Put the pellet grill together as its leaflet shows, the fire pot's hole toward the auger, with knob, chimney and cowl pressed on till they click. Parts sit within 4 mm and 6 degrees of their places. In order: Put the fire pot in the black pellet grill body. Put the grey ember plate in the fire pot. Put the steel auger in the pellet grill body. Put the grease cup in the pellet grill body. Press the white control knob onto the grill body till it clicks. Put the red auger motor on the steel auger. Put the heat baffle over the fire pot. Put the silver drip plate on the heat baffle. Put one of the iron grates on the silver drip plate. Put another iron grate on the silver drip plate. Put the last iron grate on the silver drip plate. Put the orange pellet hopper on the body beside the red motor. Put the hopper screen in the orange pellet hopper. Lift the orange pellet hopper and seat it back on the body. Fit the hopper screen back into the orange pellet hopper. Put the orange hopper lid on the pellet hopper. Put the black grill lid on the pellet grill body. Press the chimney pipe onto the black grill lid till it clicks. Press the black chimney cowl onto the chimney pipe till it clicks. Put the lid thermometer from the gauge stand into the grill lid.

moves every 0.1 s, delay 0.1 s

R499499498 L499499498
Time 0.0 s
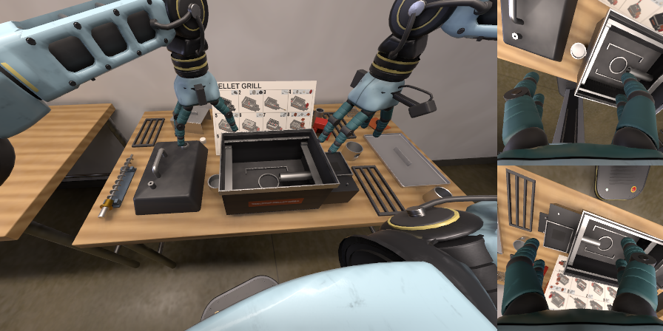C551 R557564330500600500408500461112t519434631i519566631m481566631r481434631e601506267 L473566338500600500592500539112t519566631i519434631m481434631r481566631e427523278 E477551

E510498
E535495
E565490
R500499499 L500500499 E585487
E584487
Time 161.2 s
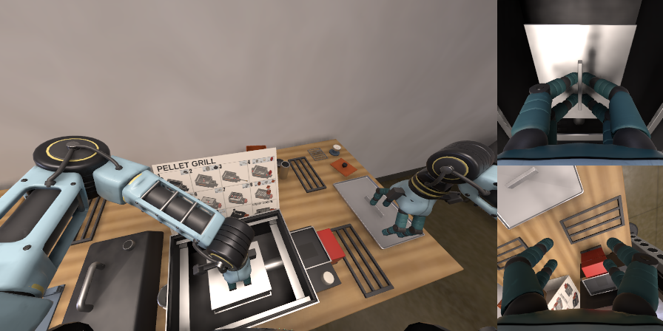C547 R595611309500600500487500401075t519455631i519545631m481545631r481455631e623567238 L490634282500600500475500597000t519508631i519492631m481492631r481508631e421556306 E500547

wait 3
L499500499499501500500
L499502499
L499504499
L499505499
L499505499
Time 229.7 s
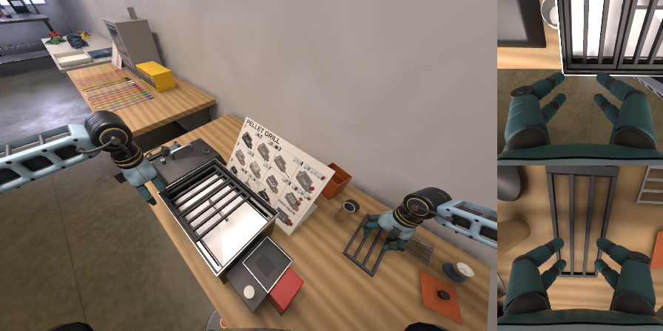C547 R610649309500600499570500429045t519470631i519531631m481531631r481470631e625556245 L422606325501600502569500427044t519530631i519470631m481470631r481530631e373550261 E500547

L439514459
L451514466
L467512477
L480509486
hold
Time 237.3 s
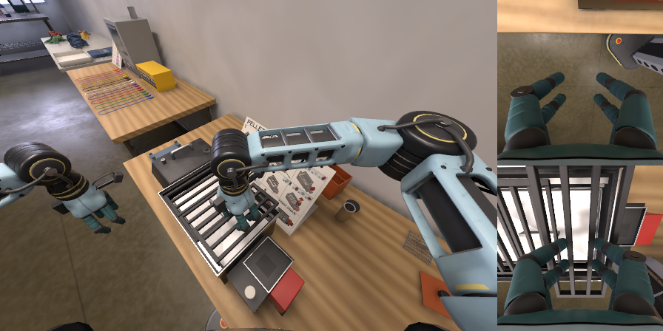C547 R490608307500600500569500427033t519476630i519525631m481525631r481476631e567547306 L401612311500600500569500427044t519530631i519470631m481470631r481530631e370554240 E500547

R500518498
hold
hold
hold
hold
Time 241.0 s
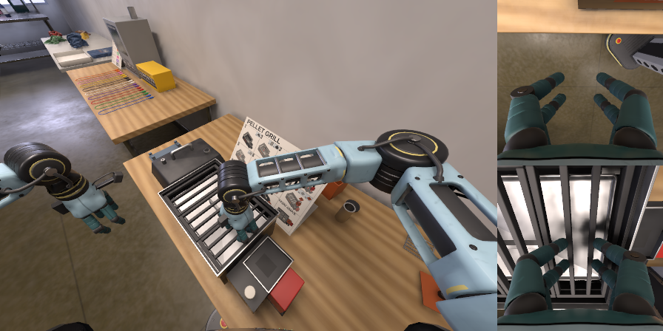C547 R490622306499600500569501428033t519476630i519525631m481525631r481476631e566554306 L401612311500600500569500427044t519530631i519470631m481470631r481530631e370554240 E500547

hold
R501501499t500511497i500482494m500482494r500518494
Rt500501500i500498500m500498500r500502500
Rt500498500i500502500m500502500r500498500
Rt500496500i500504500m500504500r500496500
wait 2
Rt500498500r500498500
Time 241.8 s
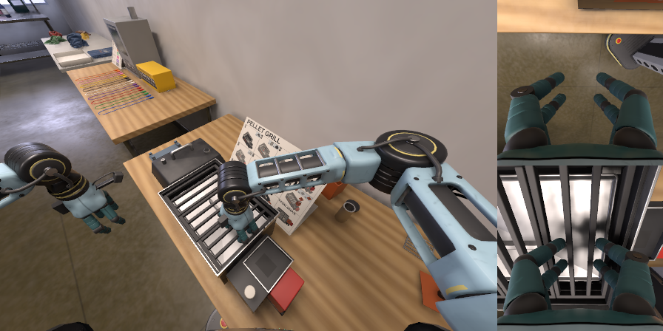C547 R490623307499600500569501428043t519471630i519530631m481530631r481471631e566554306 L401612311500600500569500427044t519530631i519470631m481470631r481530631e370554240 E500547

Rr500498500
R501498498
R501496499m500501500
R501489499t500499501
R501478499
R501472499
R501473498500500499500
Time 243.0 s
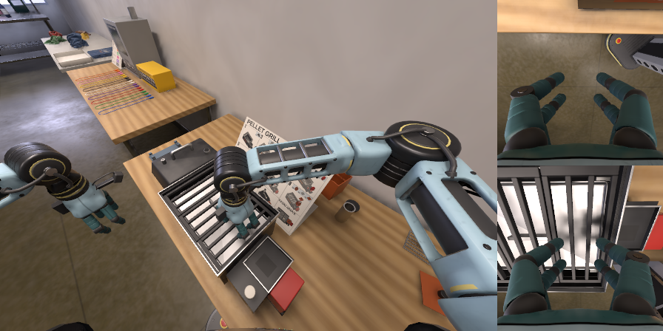C547 R490613306500600500569500428044t519469631i519530631m481530631r481470631e567549306 L401612311500600500569500427044t519530631i519470631m481470631r481530631e370554240 E500547

R501499499
hold
R501498499t500489500i500511500m500511500r500489500
R501495499t500478500i500523500m500522500r500477500
R502488500t500473500i500530500m500530500r500470500
R506478502500499500500t500479500
R513468507500495500500t500488499
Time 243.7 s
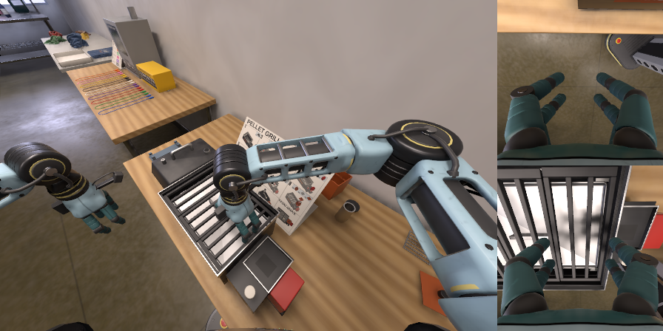C547 R491610307500600500569500428098t519442632i519557631m481557632r481443632e567548306 L401612311500600500569500427044t519530631i519470631m481470631r481530631e370554240 E500547

R525460515500491500500
R540459524500485500500
R554462533500480500500
R565468540500475500500
R572472544500472500500
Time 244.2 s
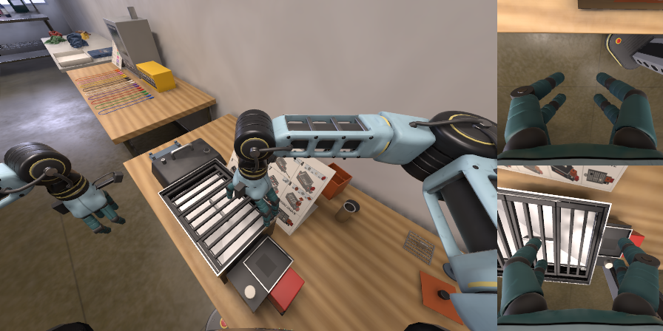C547 R505596316499600500582501442108t519438631i519561631m481562631r481439631e581543302 L401612311501600500569500427044t519530631i519470631m481470631r481530631e370554240 E500547

R575475546500471499500e548495476
R577476547500471499500e542496476
R577478548500471499500e537496476
R578481548500471499500
R579486548500470499500
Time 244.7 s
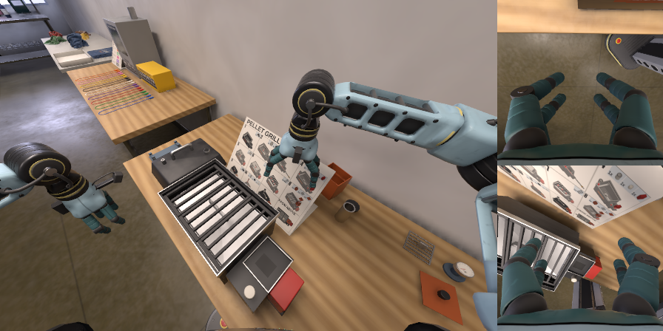C547 R533587334499600500597501476108t519437631i519561631m481562631r481438631e597542293 L401612311501600500569500427044t519530631i519470631m481470631r481530631e370554240 E500547

R580492548500470499500
R580497549501470499500
R580501549501470499500
R580503549501470499500
R580504549501470499500
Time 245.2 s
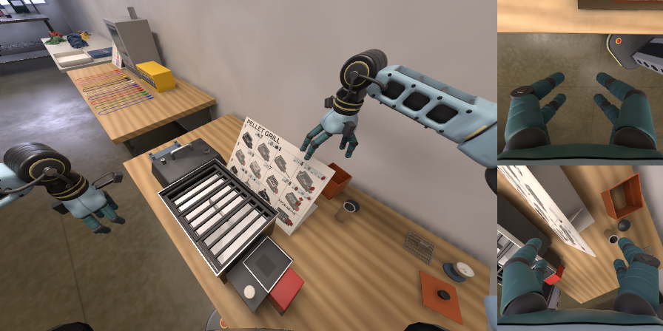C547 R562585352498600499599502516108t519437631i519561631m481562631r481438631e603544289 L401612311500600500569500427044t519530631i519470631m481470631r481530631e370554240 E500547

R577508547501471499500
R571515542501473498500
R559528535501478498500
R544545525502483498500
R529562517
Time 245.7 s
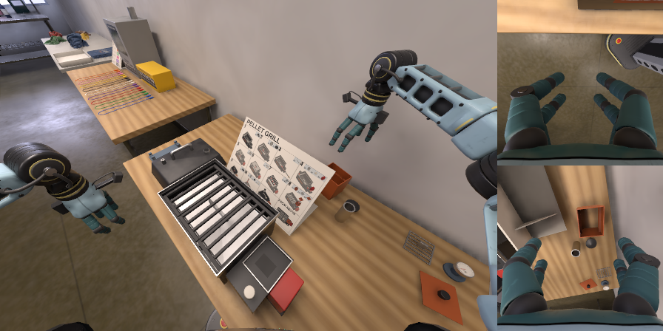C547 R587592368499600498588502547108t519437631i519561631m481562631r481438631e598546293 L401612311500600500569500427044t519530631i519470631m481470631r481530631e370554240 E500547

R516575509502494498500
R508579504
R503573500
R501559499
R500540499
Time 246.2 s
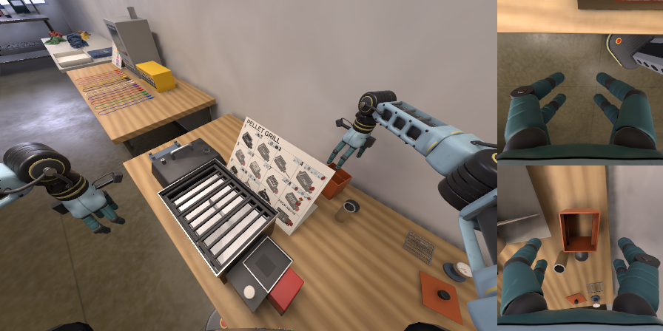C547 R591617370500600499586500551108t519437631i519561631m481562631r481438631e597555294 L401612311500600500569500427044t519530631i519470631m481470631r481530631e370554240 E500547

R500524499
hold
R500505498
hold
hold
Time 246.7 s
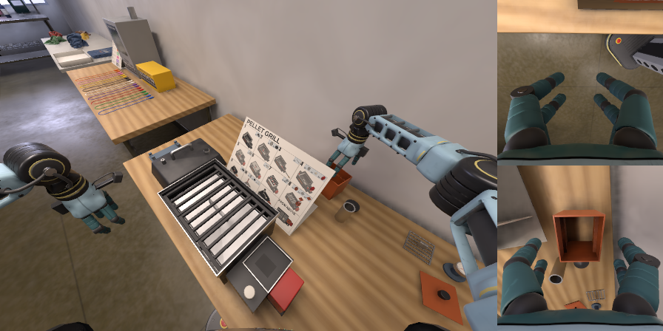C547 R591625370500600500586500551108t519437631i519561631m481562631r481438631e596559294 L401612311500600500569500427044t519530631i519470631m481470631r481530631e370554240 E500547

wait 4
R500500499
hold
hold
hold
R499502499t500503500i500498500m500497500r500502500
R499506499500500501500t500505501i500493502m500493502r500507502
R499517499t500501500i500499500m500499500r500501500
R499526499500499501500t499500500m500500499
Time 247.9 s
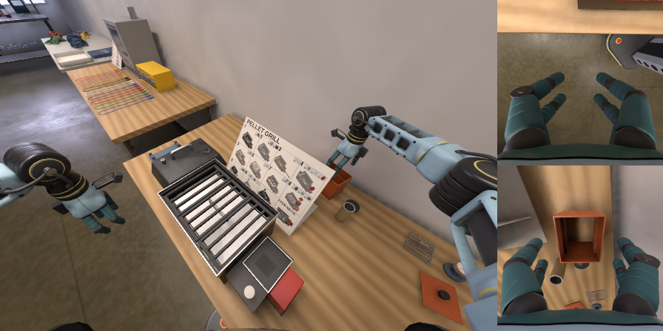C547 R591626370500600500586500551101t519441631i519558632m481558632r481442632e595560294 L401612311500600500569500427044t519530631i519470631m481470631r481530631e370554240 E500547

R499533499i500502499m500501499r500498499
R500533499
R500526498500500500500
R500517498t501500500
hold
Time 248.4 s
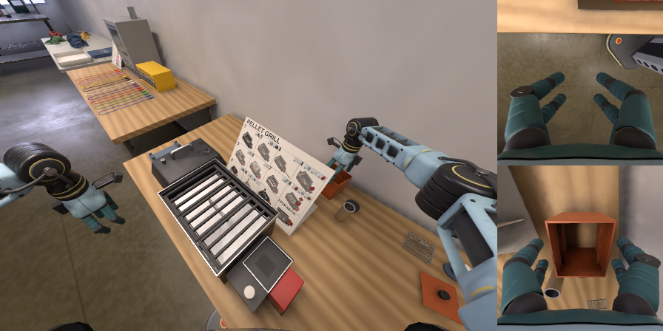C547 R591637370499600499586501552103t518440631i519560631m481559631r481440631e592565295 L401612311500600500569500427044t519530631i519470631m481470631r481530631e370554240 E500547

hold
hold
hold
Rt500504500i500494500m500494500r500505500
hold
Rt500504500i500495500m500495500
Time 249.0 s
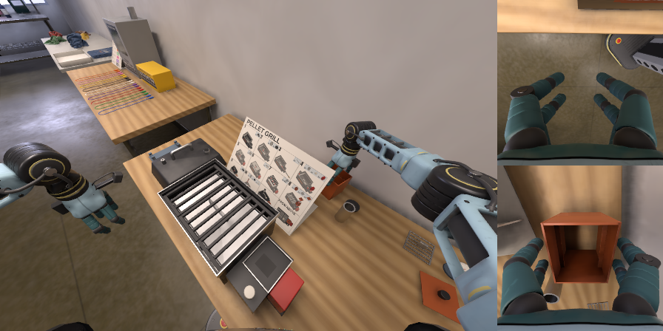C547 R591639370499600500586501552098t519442631i519557631m481556631r481443631e592565295 L401612311500600500569500427044t519530631i519470631m481470631r481530631e370554240 E500547

Rt500504500i500495500m500495500r500504500
Rt500504500i500495500m500494500r500504500
Rt500504500i500499500m500499500r500504500
Rt500504500i500501500m500501500r500504500
R500499499t500502500i500494501m500493501r500505501
Rt500509501i500481501m500481501r500515501
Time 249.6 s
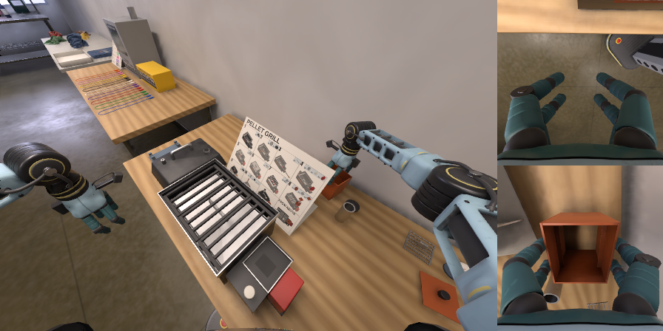C547 R591639370499600500586501552088t519449631i519553631m481552631r481449631e592565295 L401612311500600500569500427044t519530631i519470631m481470631r481530631e370554240 E500547

Rt500515500i500471499m500470499r500524500
Rt500517500i500470498m500470498r500528499
R500498498
R500495498t500517501i500472499
R500485498
R500472499
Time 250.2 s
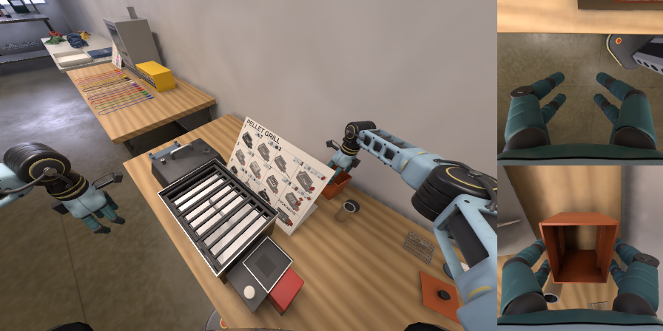C547 R591638370500600499586501552084t519449631i519549631m481549631r481449631e592565295 L401612310500600500569500427044t519530631i519470631m481470631r481530631e370554240 E500547

R500453498
R500435498
R500420498
R500411498
R500407498e500460500
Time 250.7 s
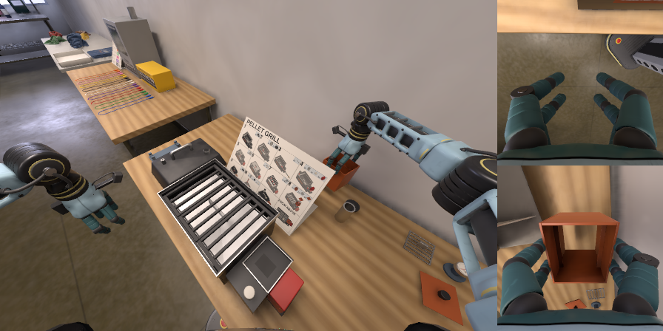C547 R591615370499600500586500552084t519449631i519549631m481549631r481449631e597556293 L401612310500600500569500427044t519530631i519470631m481470631r481530631e370554240 E500547

R500405498
R499404498
R498405496
R494411491499503500500
R488421485499506500500
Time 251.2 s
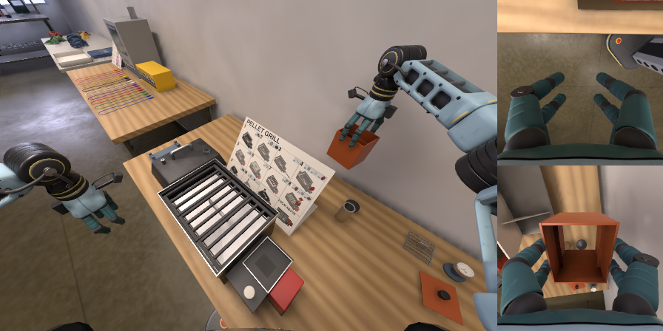C547 R590581370499600500586501551084t519449631i519549631m481549631r481449631e594541294 L401612310500600500569500427044t519530631i519470631m481470631r481530631e370554240 E500547

R476437472500512500500
R465454460500517500500e520482480
R453471447500523500500e530488473
R445484437499527500500e530492472
R440491431499530500500
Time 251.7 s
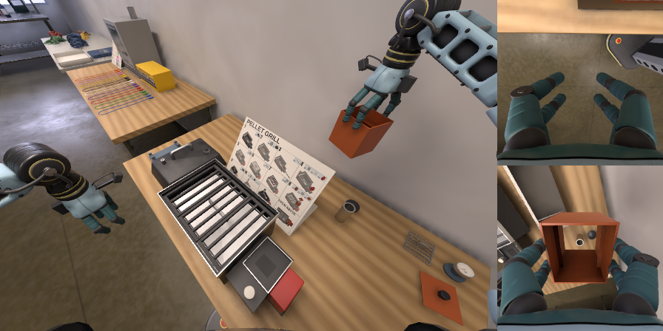C547 R577563356500600501595500531084t519449631i519549631m481549631r481449631e601534287 L401612310500600500569500427044t519530631i519470631m481470631r481530631e370554240 E500547

R437495429499532501500
R437497428499532501500
R437500428498532501500
R437503428498532501500
R438507429498532501500e497490499
